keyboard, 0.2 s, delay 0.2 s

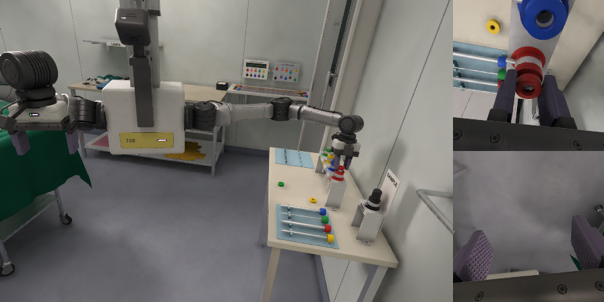R -395 280 549, 0 100 0, -98 0 -19, 94. L 509 481 941, -3 99 -15, 99 1 -15, 29. Base. Camera 1464, 3 43 90, 100 -7 0

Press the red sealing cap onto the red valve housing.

L> f2 s1 i4 l1 x29
